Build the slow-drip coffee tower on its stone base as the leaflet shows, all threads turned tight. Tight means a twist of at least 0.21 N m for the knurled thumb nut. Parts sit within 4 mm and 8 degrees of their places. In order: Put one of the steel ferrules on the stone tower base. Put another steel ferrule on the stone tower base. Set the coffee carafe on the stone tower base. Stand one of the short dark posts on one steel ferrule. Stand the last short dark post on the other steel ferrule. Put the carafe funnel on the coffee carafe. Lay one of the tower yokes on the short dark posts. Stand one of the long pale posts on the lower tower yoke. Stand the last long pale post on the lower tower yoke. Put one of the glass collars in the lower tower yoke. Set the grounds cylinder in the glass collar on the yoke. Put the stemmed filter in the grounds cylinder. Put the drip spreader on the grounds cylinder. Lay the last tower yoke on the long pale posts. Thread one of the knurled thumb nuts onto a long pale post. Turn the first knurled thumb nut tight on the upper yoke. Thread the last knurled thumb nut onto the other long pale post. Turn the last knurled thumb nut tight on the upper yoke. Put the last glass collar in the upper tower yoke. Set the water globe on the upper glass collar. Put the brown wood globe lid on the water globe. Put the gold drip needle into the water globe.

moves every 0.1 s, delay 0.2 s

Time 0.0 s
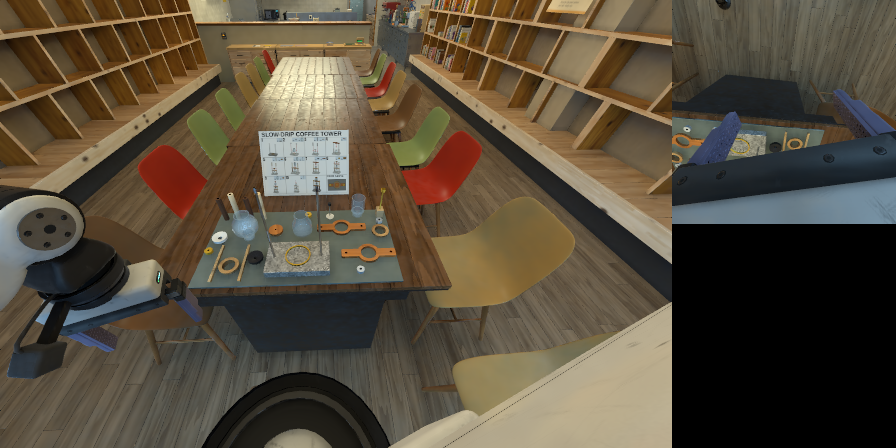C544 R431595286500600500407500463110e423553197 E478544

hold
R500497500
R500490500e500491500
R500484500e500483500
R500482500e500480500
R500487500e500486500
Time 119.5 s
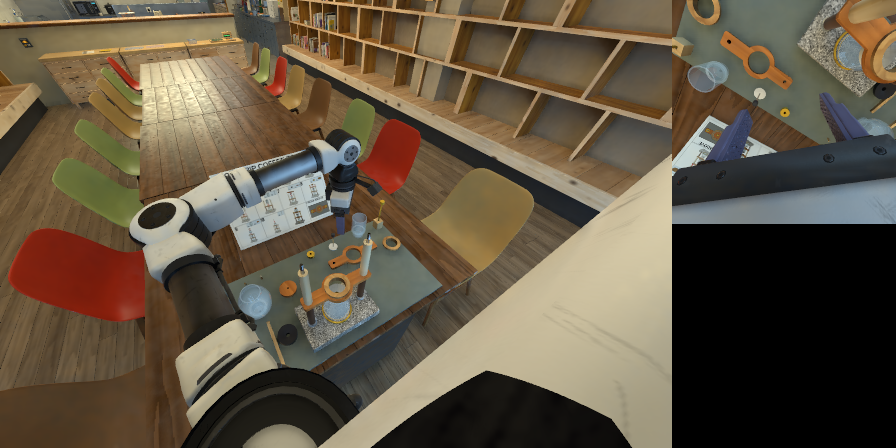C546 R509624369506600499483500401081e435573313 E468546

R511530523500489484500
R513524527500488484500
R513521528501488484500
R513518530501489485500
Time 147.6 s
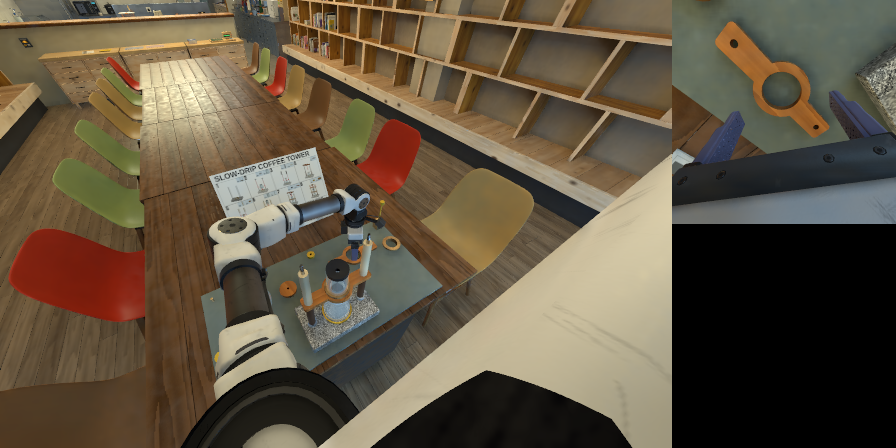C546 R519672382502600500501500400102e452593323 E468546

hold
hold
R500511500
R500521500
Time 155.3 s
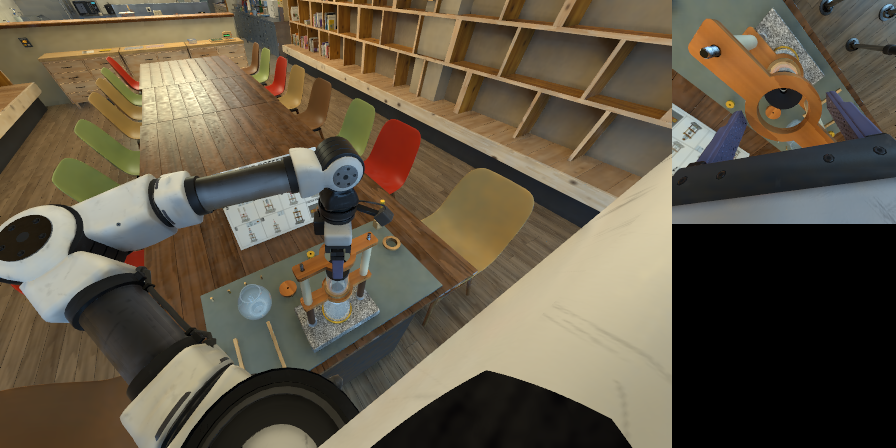C546 R503607326500600500501500400095e419558292 E468546

R478485490500493500460
R464492483500489500460
R454498478500485500500
R450503477499482500462
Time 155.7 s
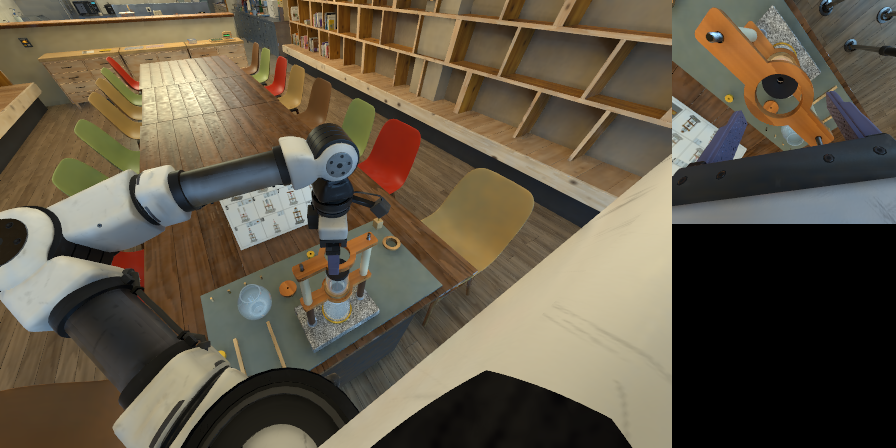C546 R499602325500600500505500400095e417556287 E468546

R450508477499481500500
R452514479500481500500e482520440
R455519480500480500500e487523443
R459524483500480501500e492520448
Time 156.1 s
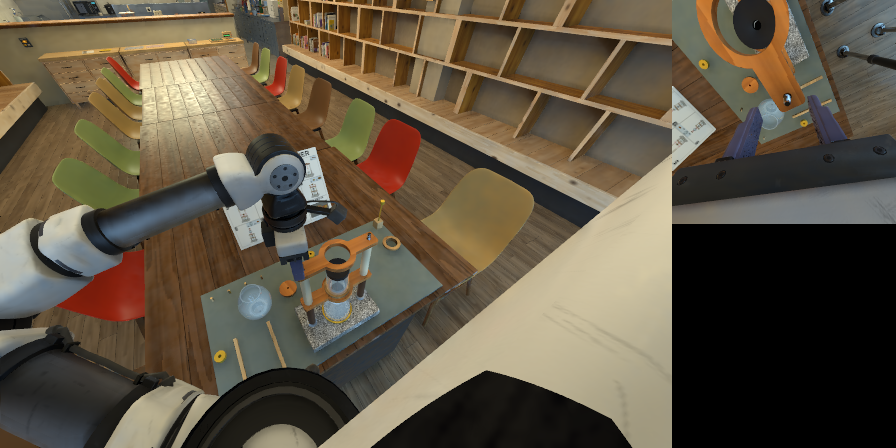C546 R480602316500600500529500404055e406560264 E468546

R462528485499480501500
R465531487499480500500
R467534489500480500500
R469535489500480501500
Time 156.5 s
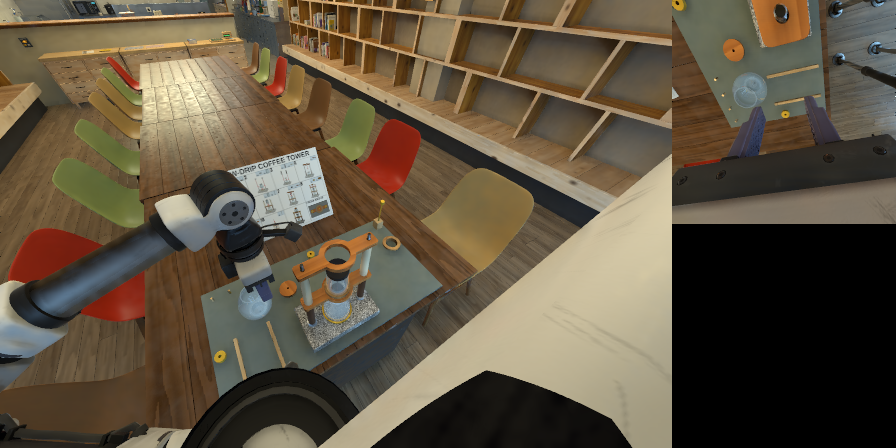C546 R462612309500600500554500416048e403569242 E468546

R471536490500480501500
R473538490500480500500
R473539491500480500500
R473540491500480501500
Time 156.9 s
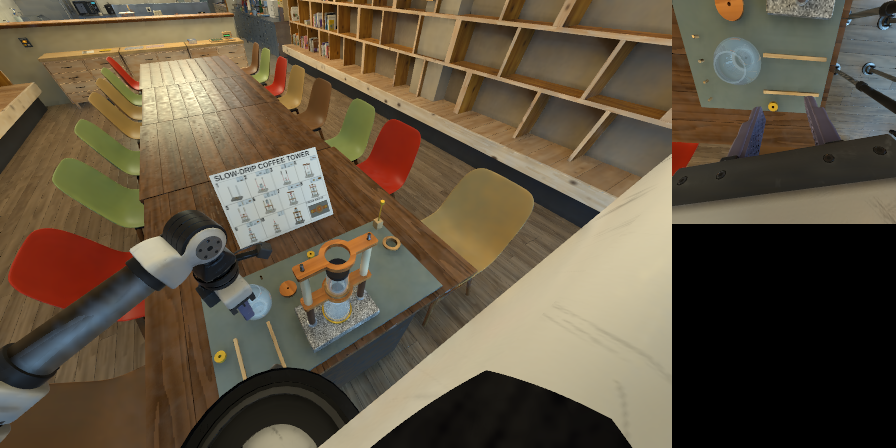C546 R449626304500600500576500435048e403577226 E468546

R473542491500480501500e508523476
R473544490501480500500
R473546490501481500500
R473548490500481501500
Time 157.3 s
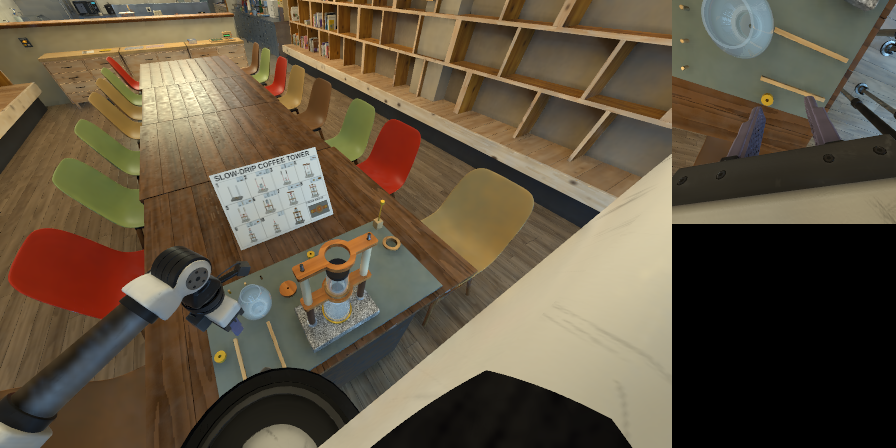C546 R438643301500600499591500459048e406585215 E468546

R473550491500482501500
R476545492500485501500e510524488
R482535494500489500500
R489522496500493500500
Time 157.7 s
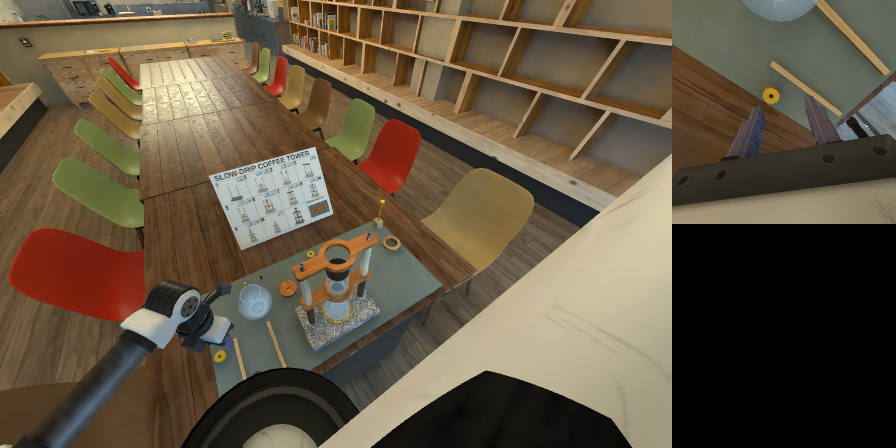C546 R426663297500600500599500485048e411595208 E468546

hold
R499502500
hold
hold
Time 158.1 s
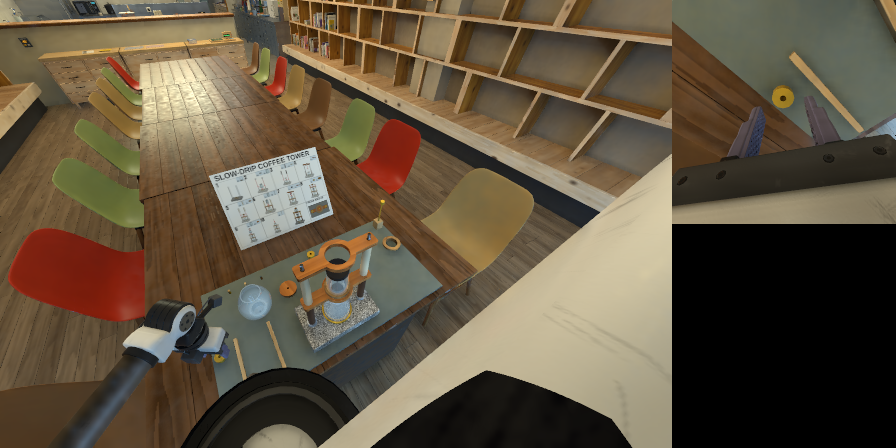C546 R421674295500600500600500496048e413601205 E468546

R500510500
R500521501
R500524501
R500520501
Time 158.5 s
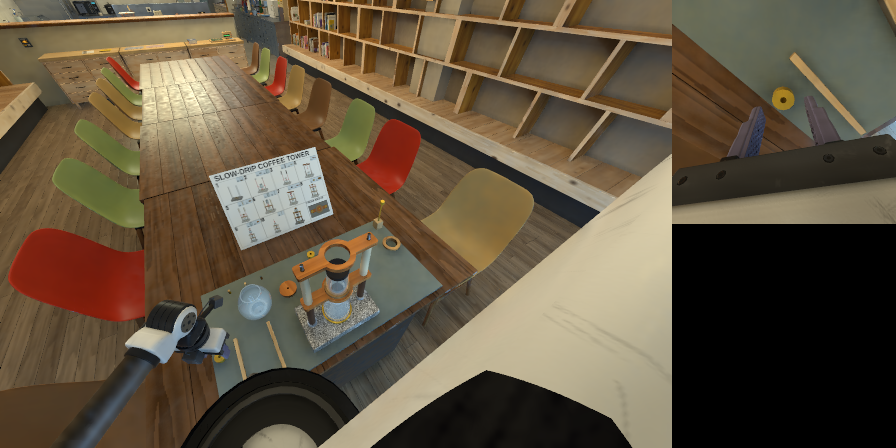C546 R421676295500600500600500496048e413601206 E468546

R500511499
hold
hold
R500500500500500500460
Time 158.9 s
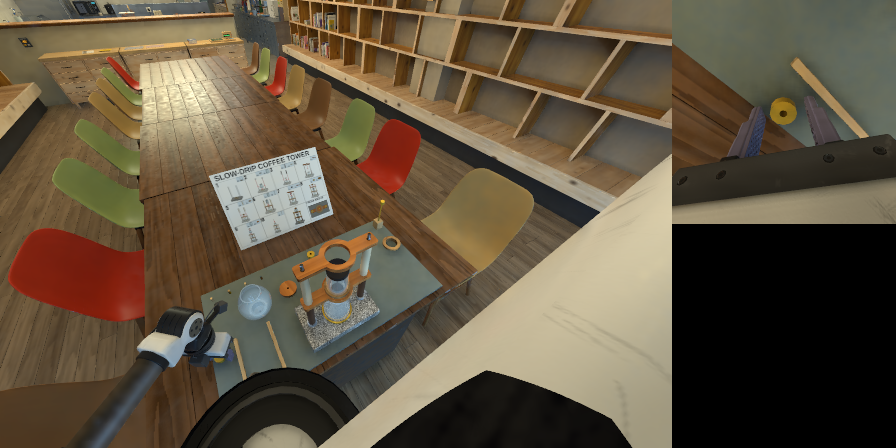C546 R421683295500600500600500496048e413604207 E468546

R500500500500500500460
R500500500500500500460
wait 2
R500500500500500500467
hold
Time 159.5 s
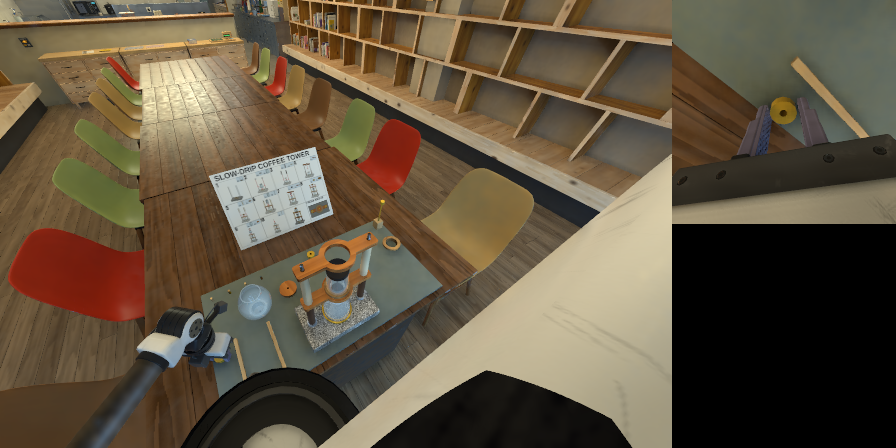C546 R421683295500600500600500496028e414604207 E468546

hold
R500498501
R501489501
R503478503500498500500
R510466509500496500500e495492507
R519459517500493500500
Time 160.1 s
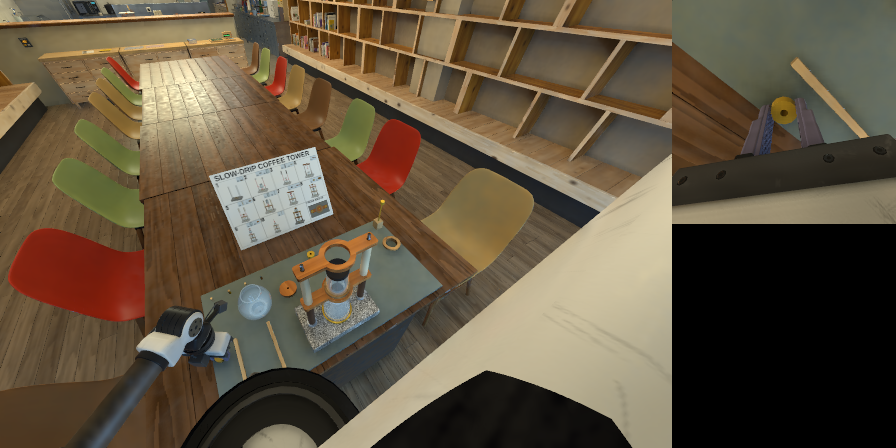C546 R421681295500600500600500496027e413604207 E468546

R525456522500491500500
R527456523500490500500
R527456523500490500500
R528456524500489500500
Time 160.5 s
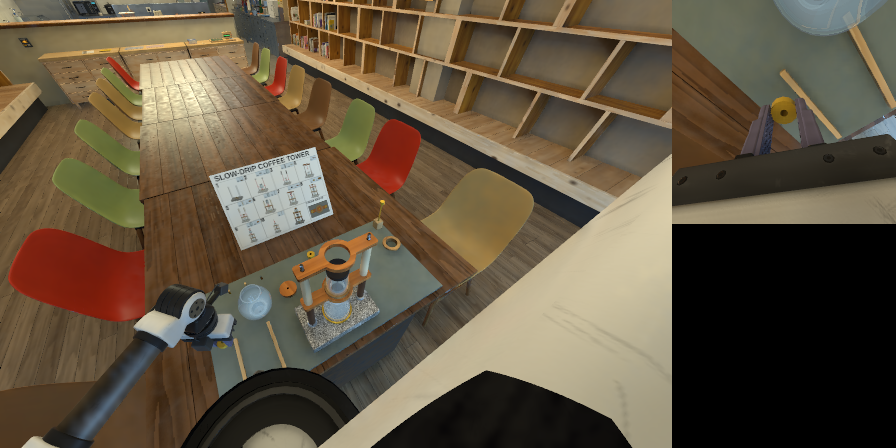C546 R428666301500600500600500505027e410600212 E468546

R529457524500488500500
R529457524500487499500
R530457522500487499500e491469543
R531457521500487500500e493463544
